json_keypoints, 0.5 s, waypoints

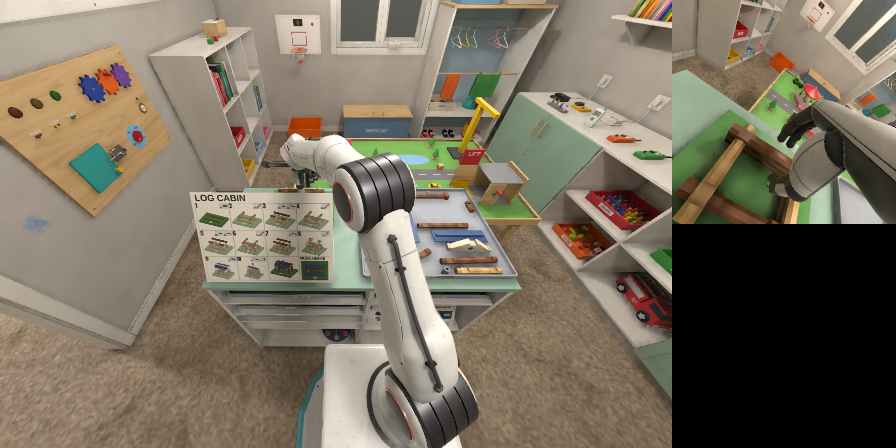R 766 293 82, 1 0 -100, 100 0 1, 63, tips 21 24 177, 34 108 178, 9 109 178, -14 57 93, -30 55 84. Base. Head 0 48. Camera 21 158 692, 67 0 -74, 0 -100 0
{"arm": {"points": [764.2, 293.1, 202.2, 724.2, 293.6, 81.7, 807.3, 293.1, 82.7], "thumb": [21.0, 24.3, 176.5], "index": [33.7, 108.4, 177.8], "middle": [8.6, 108.9, 177.9], "ring": [-14.2, 56.9, 93.2], "little": [-30.3, 54.9, 83.8]}, "base": [0.0, 0.0, 0.000], "head": [0.001, 0.837]}

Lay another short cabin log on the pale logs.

{"arm": {"points": [761.2, 284.6, 229.0, 721.1, 285.9, 108.6, 804.1, 283.6, 109.5], "thumb": [21.1, 24.3, 176.5], "index": [33.7, 108.5, 177.8], "middle": [8.6, 109.0, 177.9], "ring": [-14.3, 57.1, 93.1], "little": [-30.1, 55.6, 84.2]}, "base": [-0.1, 0.0, 0.000], "head": [-0.001, 0.836]}
